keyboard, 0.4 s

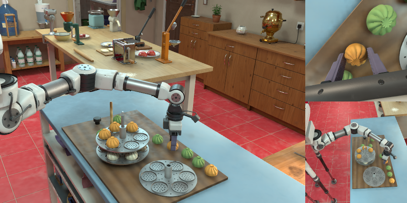R 108 674 1108, -1 100 0, 2 0 -100, 47. Base. Camera 706, 1 40 92, 100 -4 0

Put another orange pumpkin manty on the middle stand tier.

> a18 r60 s6 x3
